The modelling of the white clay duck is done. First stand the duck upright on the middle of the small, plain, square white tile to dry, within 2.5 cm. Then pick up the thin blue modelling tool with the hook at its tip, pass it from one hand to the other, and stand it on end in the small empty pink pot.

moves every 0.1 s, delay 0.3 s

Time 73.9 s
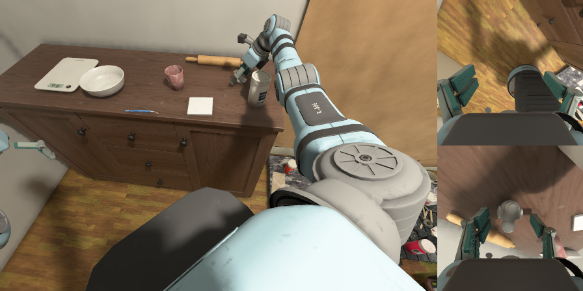C556 R525619411462588529441501419078e549573334 L381611301500600500579500561120e415573256

R500500500500500500469
hold
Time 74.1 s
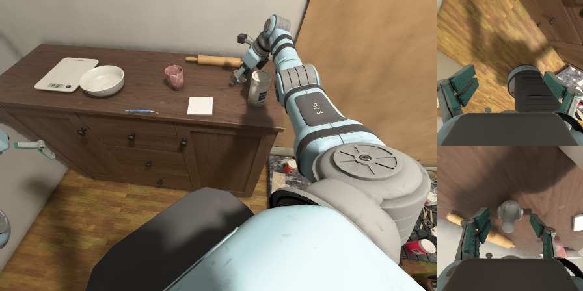C556 R525619411462587530441502419076e549573334 L381611301500600500579500561120e415573256

hold
hold
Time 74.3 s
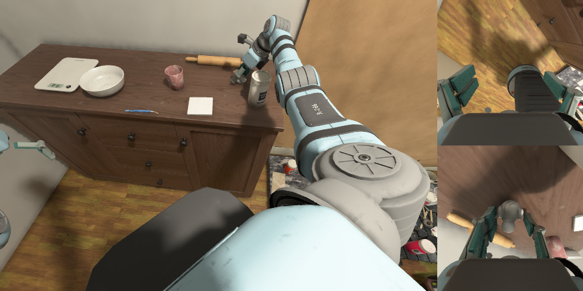C556 R525619411462587530441502419046e549573334 L381611301500600500579500561120e415573256

hold
R500495499
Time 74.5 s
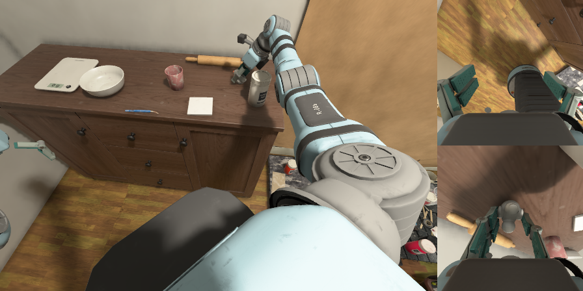C556 R525619411462587530441502419045e549574334 L381611301500600500579500561120e415573256

R497490498
R490483496500498500500
R481480492500496500500
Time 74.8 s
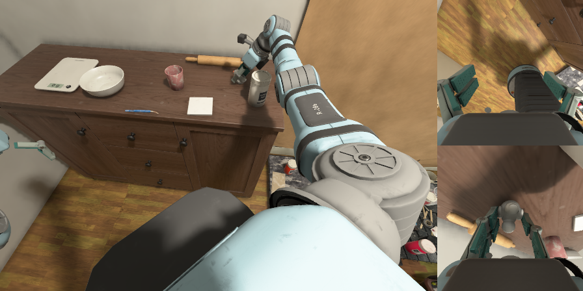C556 R525619411462587530441502419045e549574334 L381611301500600500579500561120e415573256

R468482483500494500500
R458488475500492500500
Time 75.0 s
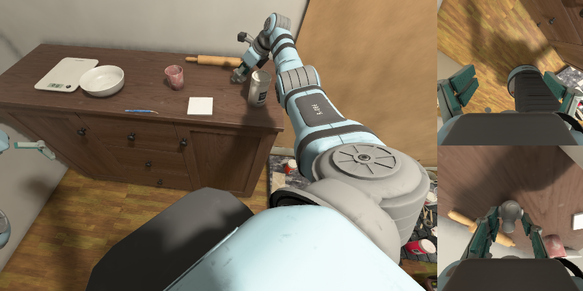C556 R525617411462587530441502419045e549574334 L381611301500600500579500561120e415573256

R452494466499490501500
R452497460498489501500
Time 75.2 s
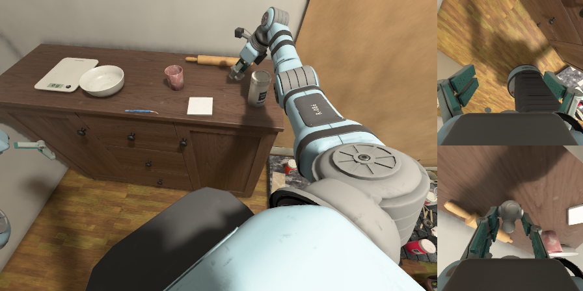C556 R521613410462587530443503418045e548574334 L381611301500600500579500561120e415572256

R457500455498489501500
R461502451498490501500
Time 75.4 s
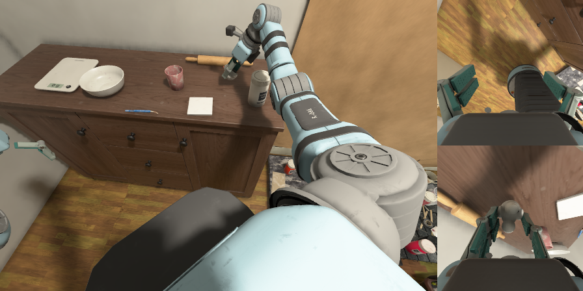C556 R513610405461587529447504415045e546579332 L381611301500600500579500561120e415572256

R469504454498491502500
R476507460497492501500
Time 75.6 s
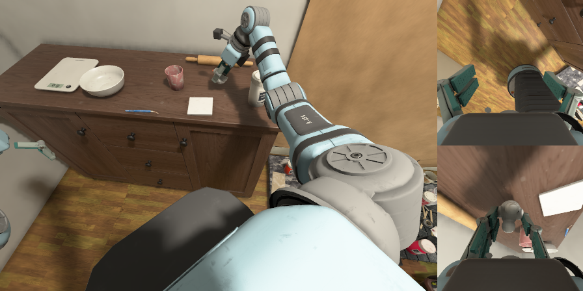C556 R503609397459587526453504412045e544584330 L381611301500600500579500561120e415572256

R485507474497494501500
R493506486
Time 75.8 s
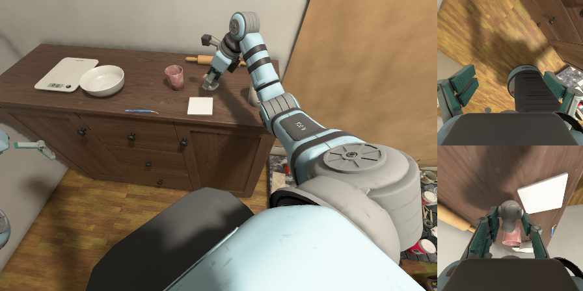C556 R495609387457587524459505409045e542590327 L381611301500600500579500561120e415572256

R498504494
hold
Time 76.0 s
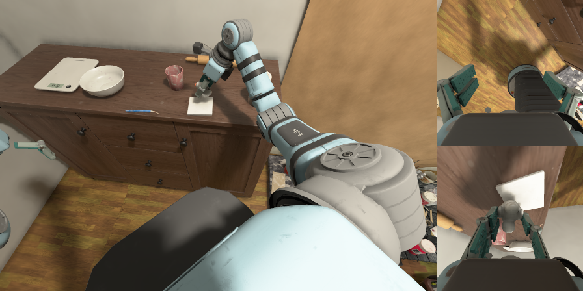C556 R489610379456587521463504407045e541595325 L381611301500600500579500561120e415572256

hold
hold
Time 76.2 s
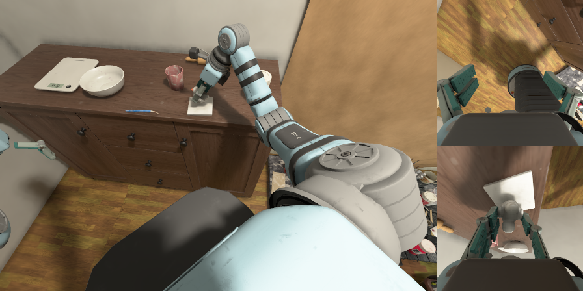C556 R488612375455587519466502406045e540596323 L381611301500600500579500561120e415572256

R500502500
R500506500
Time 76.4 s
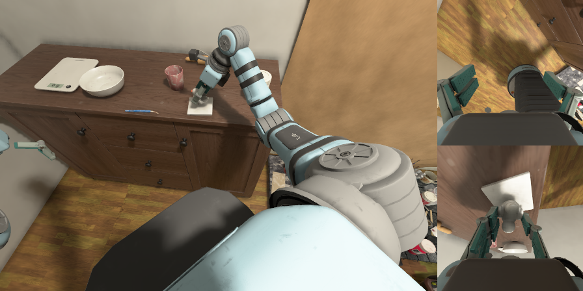C556 R487612375455587518466502406045e540597323 L381611301500600500579500561120e415573256

R500509500
R500510499
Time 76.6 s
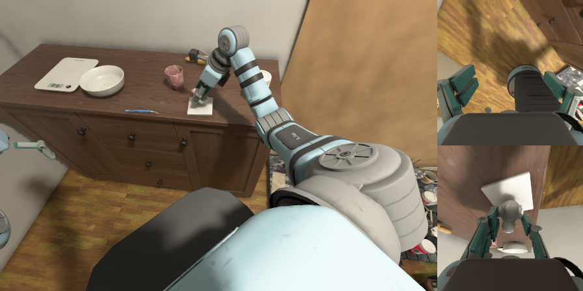C556 R488612375455587518466502406045e540597323 L381611301500600500579500561120e415573256

R500508499
R500504500
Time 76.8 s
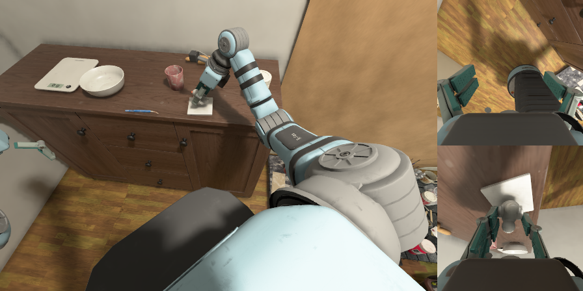C556 R487614375455587518466502406045e540597323 L381611301500600500579500561120e415573256

hold
hold
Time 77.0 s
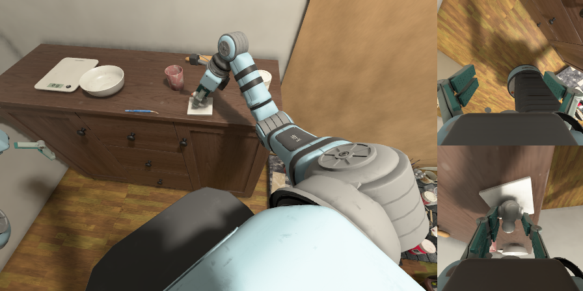C556 R487616375455587518466502406045e541598322 L381611301500600500579500561120e415573256

R500501500500500500524
hold
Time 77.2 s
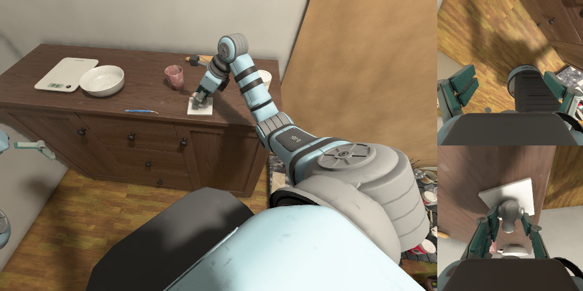C556 R487617375455587518466502406045e541599322 L381611301500600500579500561120e415573256

hold
hold
hold
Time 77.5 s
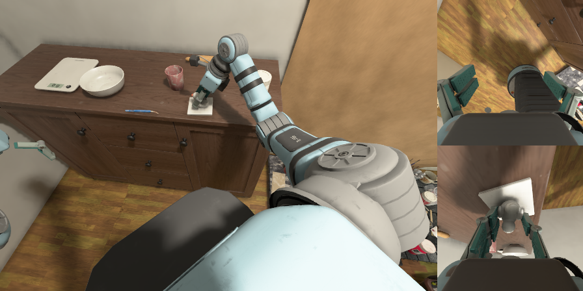C556 R487617375455587518466502406045e541599322 L381611301500600500579500561120e415573256

hold
R501496499
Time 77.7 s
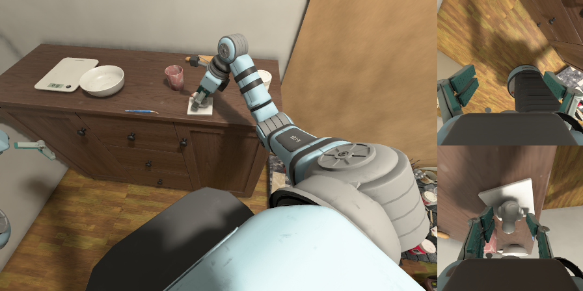C556 R487617375455587518466502406069e541599321 L381611301500600500579500561120e415573256

R503490499
R504481499
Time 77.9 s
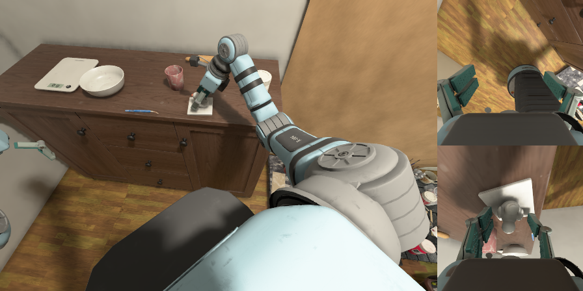C556 R487617375455587518466502406069e541599321 L381611301500600500579500561120e415573256

R504472499
R494469502
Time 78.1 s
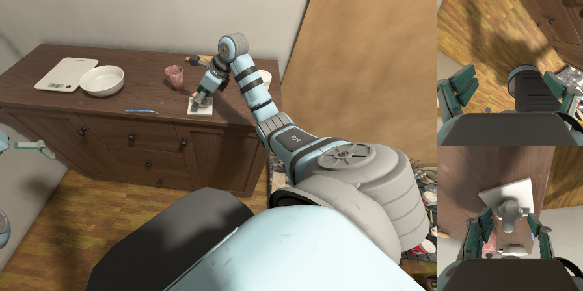C556 R488616375455587518466502406069e541599322 L381611301500600500579500561120e415573256

R478472509499501500500
R459482510499500498500
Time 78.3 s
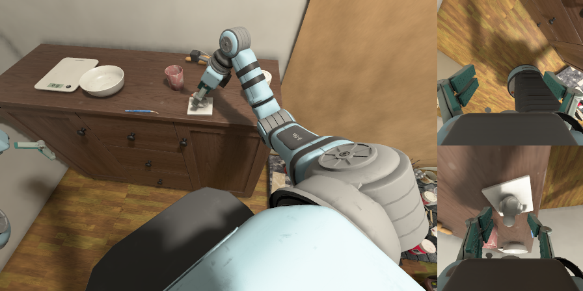C556 R489611375455587519466502406069e542597323 L381611301500600500579500561120e415573256

R445494506500498495500
R438504497502495491500
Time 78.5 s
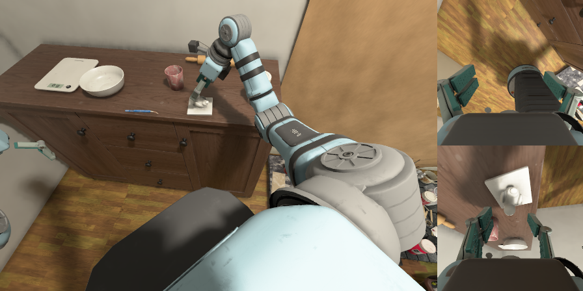C556 R487605376454587518466502406069e539594325 L380611301500600500579500561120e415573256

R436509488504491488500
R439509479507488487500
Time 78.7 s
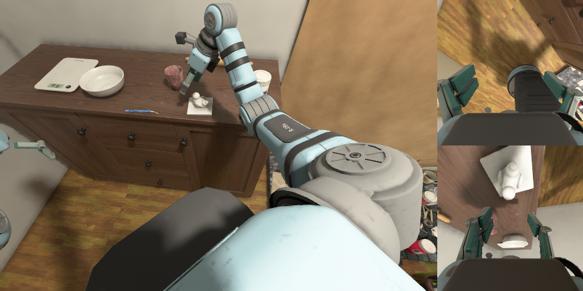C556 R477602378456588516466501406069e529589327 L380611301500600500579500561120e415573256

R445507473509486486500
R457504474508487487500
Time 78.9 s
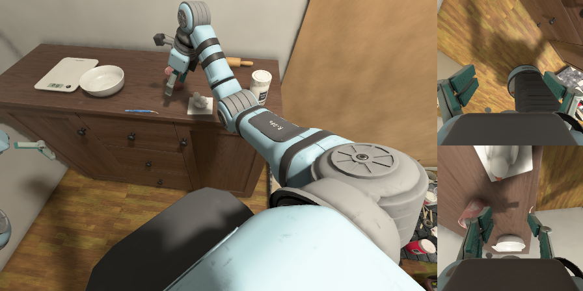C556 R464604377462591515471503404069e516584325 L381611301500600500579500561120e415573255

R471501480506490491500
R483499488505494495500
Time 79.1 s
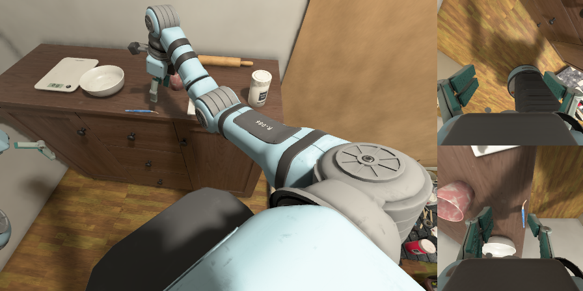C556 R452606372470594515481510402069e504578321 L381611301500600500579500561120e415573256

R493499495
R499500499501499500500
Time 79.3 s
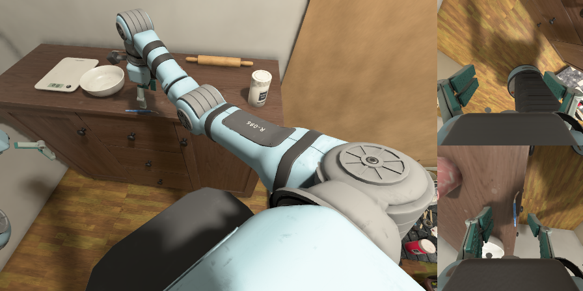C556 R444607367478596517491516402069e495573316 L381611301500600500579500561120e415573256

hold
hold
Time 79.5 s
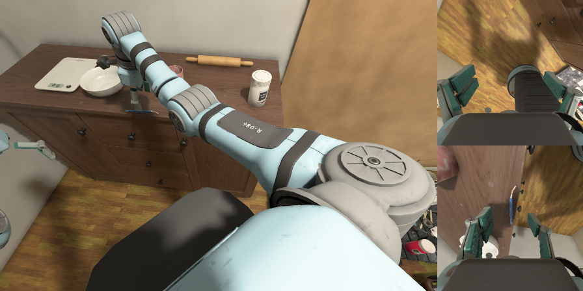C556 R441607365480596519495519402069e492571314 L381611301500600500579500561120e415573256

R499506501500500500460
R498514502500500500460
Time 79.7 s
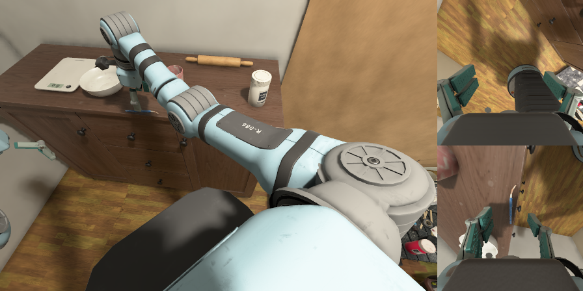C556 R441607365480596520496519402069e491572313 L381611301500600500579500561120e415573256

R496522503500500500460
R495528504500500500463
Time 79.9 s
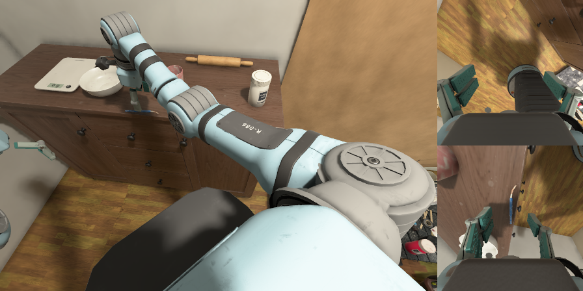C556 R440607365480596520496519402069e491572313 L381611301500600500579500561120e415573256

R495527505
R497521504
